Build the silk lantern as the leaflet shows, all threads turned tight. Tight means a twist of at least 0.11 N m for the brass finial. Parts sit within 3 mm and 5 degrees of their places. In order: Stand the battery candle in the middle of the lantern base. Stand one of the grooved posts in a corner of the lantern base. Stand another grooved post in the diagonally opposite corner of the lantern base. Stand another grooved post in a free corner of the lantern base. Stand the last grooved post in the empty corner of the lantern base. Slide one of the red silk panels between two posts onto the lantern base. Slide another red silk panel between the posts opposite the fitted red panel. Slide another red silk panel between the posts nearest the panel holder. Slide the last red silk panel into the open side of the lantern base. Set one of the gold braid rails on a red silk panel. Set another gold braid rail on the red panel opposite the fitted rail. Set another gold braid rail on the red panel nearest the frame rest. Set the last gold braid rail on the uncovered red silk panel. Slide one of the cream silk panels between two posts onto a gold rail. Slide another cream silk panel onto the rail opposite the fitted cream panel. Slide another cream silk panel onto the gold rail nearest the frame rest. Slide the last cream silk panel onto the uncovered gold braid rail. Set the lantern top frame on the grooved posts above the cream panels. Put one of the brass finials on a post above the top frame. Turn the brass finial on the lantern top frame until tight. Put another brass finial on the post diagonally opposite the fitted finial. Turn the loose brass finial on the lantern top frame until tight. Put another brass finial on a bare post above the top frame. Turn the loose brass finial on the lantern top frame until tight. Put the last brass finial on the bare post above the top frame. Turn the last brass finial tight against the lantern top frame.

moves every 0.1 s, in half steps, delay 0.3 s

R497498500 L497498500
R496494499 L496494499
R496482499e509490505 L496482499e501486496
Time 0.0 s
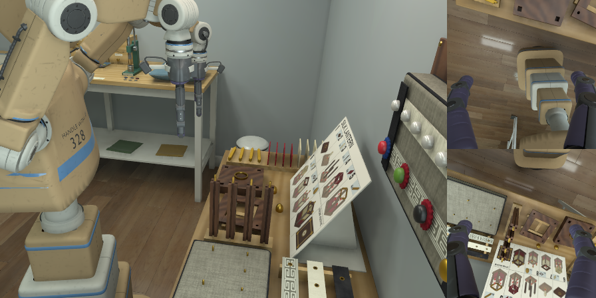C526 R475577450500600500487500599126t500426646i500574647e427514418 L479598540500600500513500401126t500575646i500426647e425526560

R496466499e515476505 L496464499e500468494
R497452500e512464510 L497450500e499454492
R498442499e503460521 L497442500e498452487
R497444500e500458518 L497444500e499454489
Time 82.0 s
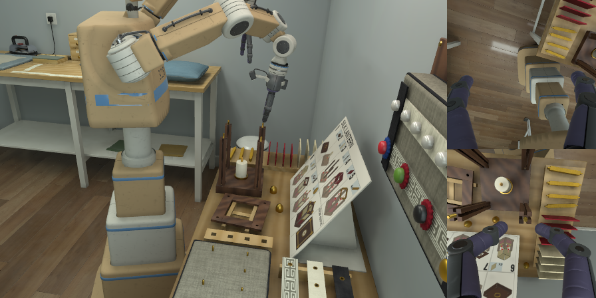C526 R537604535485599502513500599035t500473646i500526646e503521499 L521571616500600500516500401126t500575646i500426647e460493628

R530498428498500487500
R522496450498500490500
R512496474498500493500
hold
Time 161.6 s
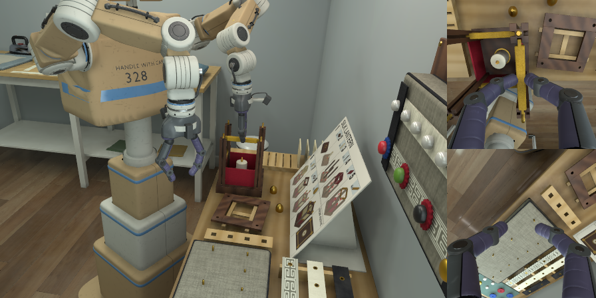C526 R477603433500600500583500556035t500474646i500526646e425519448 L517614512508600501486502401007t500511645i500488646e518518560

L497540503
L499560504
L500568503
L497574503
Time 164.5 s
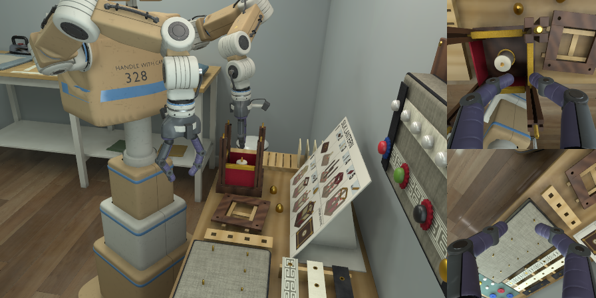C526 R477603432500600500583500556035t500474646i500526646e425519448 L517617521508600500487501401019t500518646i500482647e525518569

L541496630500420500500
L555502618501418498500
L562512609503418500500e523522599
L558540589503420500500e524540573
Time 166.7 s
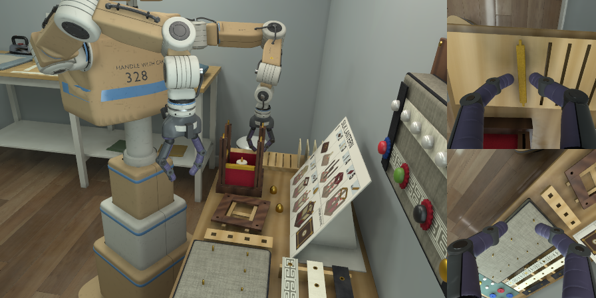C526 R478603433500600500583500556035t500474646i500526646e425519448 L537653572501600509600500493019t500518646i500482647e544550608

hold
L499502502499498502500
L500508500
L500514500
L499518502t500496500i500505500
L499516502
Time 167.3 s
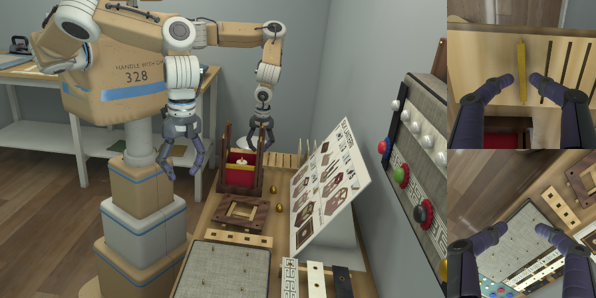C526 R478603433500600500583500556035t500474646i500526646e425519448 L537653572500600509600501494019t500518646i500482647e544551608

L497510500t500496500i500506500
Lt500496500i500506499
Lt500496500i500506499
Lt500498499i500504498
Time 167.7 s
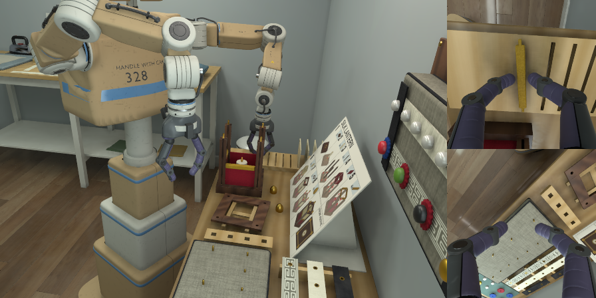C526 R478603433500600500583500556035t500474646i500526646e425519448 L538657572500600509600501494012t500515646i500486647e544553607

Lt500494497i500511495
Lt500489495i500518492
Lt500487494i500519491
L497484500498496499500
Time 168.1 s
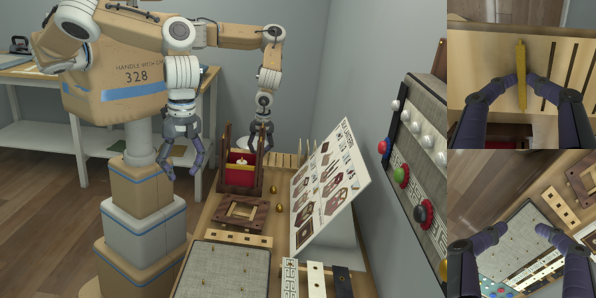C526 R478603433500600500583500556035t500474646i500526646e425519448 L538657572500600508600501494008t500513646i500489646e544553607

L497456500498486499500
L497422500500468500500
L496392499503448500500
L495372493501432498500e493432518
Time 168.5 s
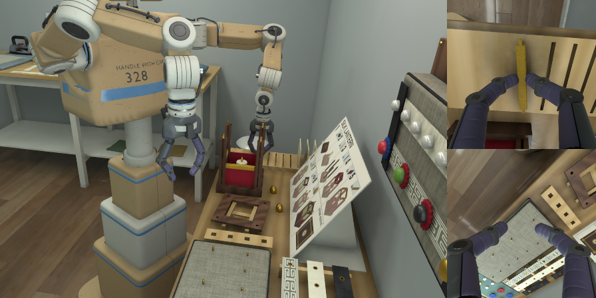C526 R478603433500600500583500556035t500474646i500526646e425519448 L538654572500600508600500498007t500513645i500490646e544551609

L489368485500428500500e486414507
L482372474502426501500e482408493
L474378459502426501500e475406474
L461392441502426501500e475418455
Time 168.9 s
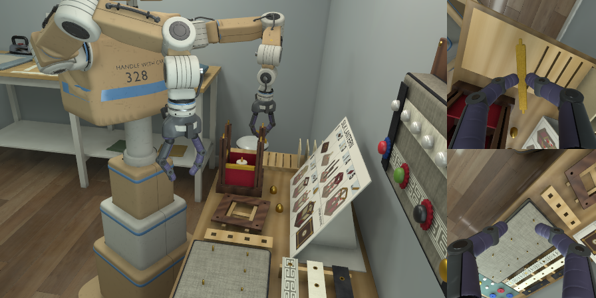C526 R478603433500600500583500556035t500474646i500526646e425519448 L537630571497600507592500540007t500513645i500490646e543537614

L448410422502426501500e472426434
L443432409502428501500e474446423
L443454409502434501500e478466421
L450480423500444503500
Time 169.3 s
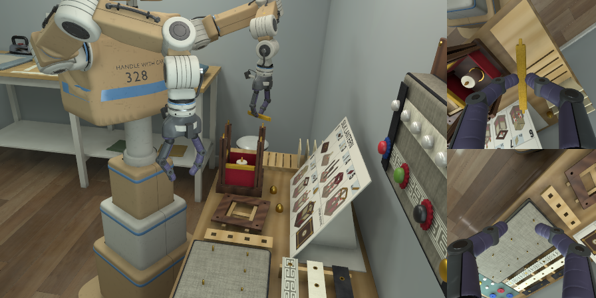C526 R478603433500600500583500556035t500474646i500526646e425519448 L530608559494600505559500580007t500513645i500490646e537520607

L465506446499458502500
L478526468499468502500
L489538488499480502500
L496534499500490500500
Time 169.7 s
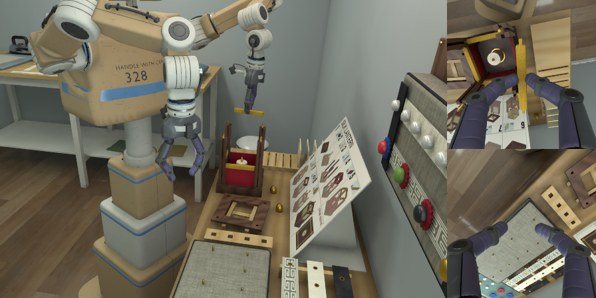C526 R477603432500600500583500556035t500474646i500526646e425519448 L521604543492600503523499597007t500513645i500490646e534516593

L497516503498496499500
hold
L497498503
hold
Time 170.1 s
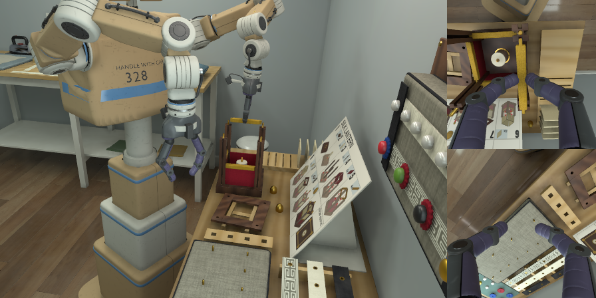C526 R478603433500600500583500556035t500474646i500526646e425519448 L520610541492600502513499599007t500513645i500490646e536521590

L499500502
L496504502498500499500
L496506502497500497500
L496508502
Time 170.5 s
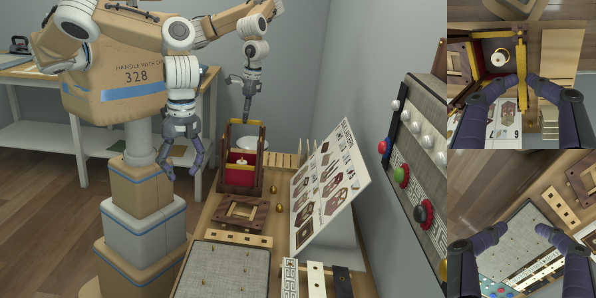C526 R477603433500600500583500556035t500474646i500526646e425519448 L520610542492600502513500599007t500513645i500490646e536521590

L497506503
L499506502
L499506502
L497506500
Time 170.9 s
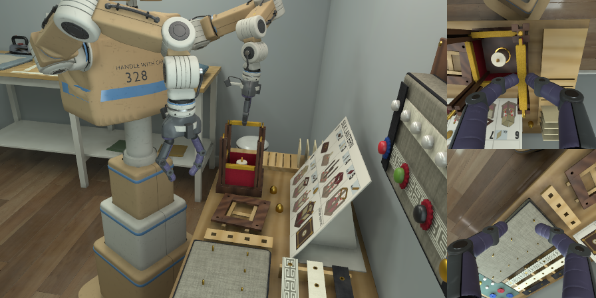C526 R477603433500600500583500556035t500474646i500526646e425519448 L519612542493600500513501599007t500513645i500490646e537522590

L496504502
L497502503
hold
hold
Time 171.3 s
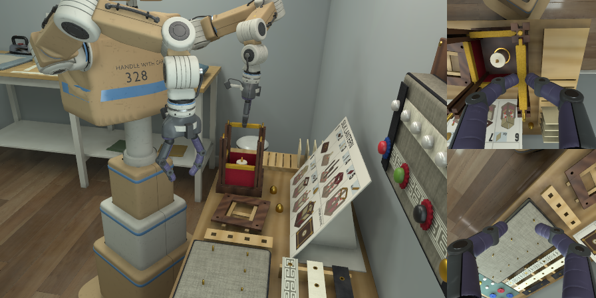C526 R477603433500600500583500556035t500474646i500526646e425519448 L519614542493600500513501599007t500513645i500490646e537523590

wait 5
L497518503
L497540503
L499560502
L497570500e510544479
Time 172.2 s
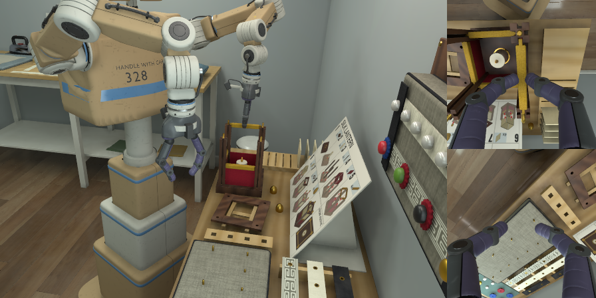C526 R477603433500600500583500556035t500474646i500526646e425519448 L519615542493600500513501599007t500513645i500490646e537524590

L496574502e508548478
L496568502e507546482
L497556503i500517492e505538485
L499536502t500490496i500513495
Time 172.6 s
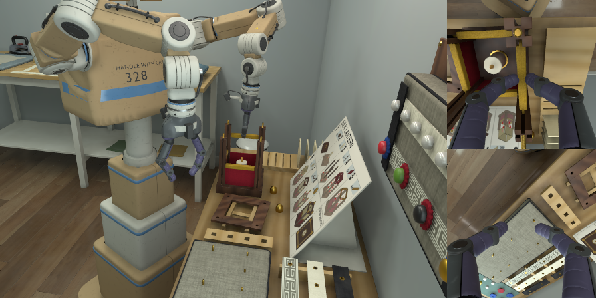C526 R478603433500600500583500556035t500474646i500526646e425519448 L519628542493600501513500599007t500513645i500490646e539533586

L499516502t500497499i500505499
Lt500501500i500499500
Lt500503500i500497500
Lt500504500i500496500
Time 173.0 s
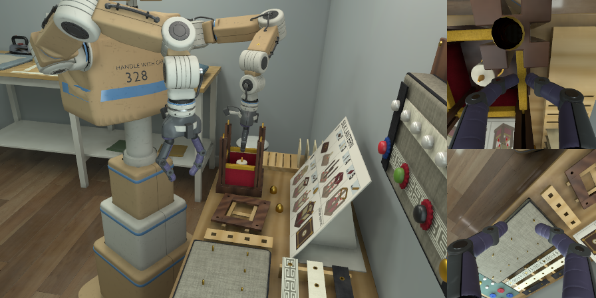C526 R477603433500600500583500556035t500474646i500526646e425519448 L519639542493600501513500599007t500513645i500489646e540539584

hold
Lt500501500i500497500
hold
Lt500501500i500498500
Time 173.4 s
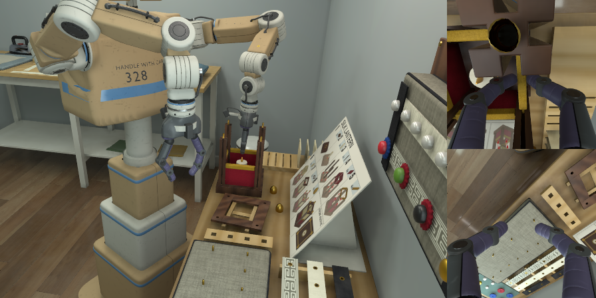C526 R477603433500600500583500556035t500474646i500526646e425519448 L519639542493600500513501599014t500516646i500486647e540539584

hold
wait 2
L497470500500504500500
L499444504500512500500t500496501i500504500
L510440522500526500500t500497499i500506498
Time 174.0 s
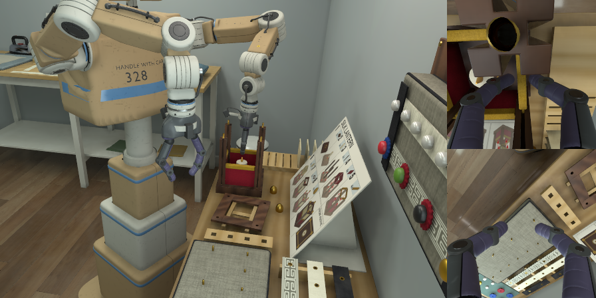C526 R477603433500600500583500556035t500474646i500526646e425519448 L519639542493600500513501599019t500518646i500483647e540539584

L523452546500540500500t500497500i500503500
L546470576500558500500t500496499i500507498
L564488597500574500500t500501501i500499501
L581500599500580500500t500496499i500506498
